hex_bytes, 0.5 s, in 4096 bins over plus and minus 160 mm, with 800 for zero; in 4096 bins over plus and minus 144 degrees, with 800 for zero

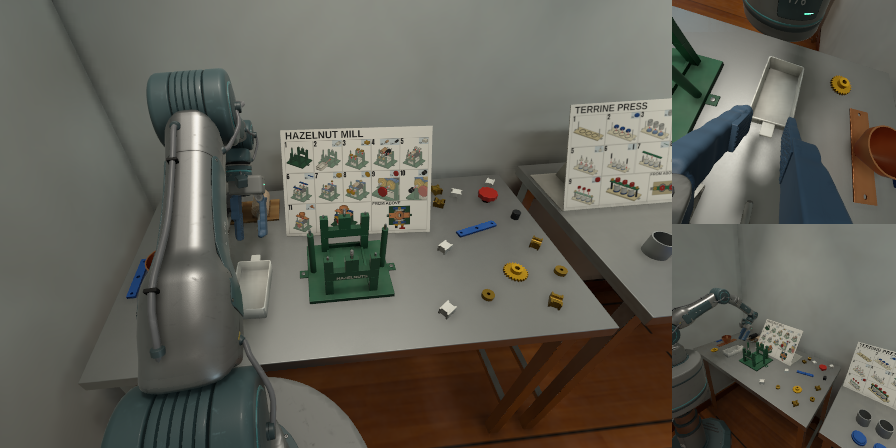R -247 604 631, 3 78 -62, -100 -1 -5, 40. Base. Camera 713, -1 67 74, 100 2 0

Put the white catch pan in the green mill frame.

6FC8049488008008008EB800800800
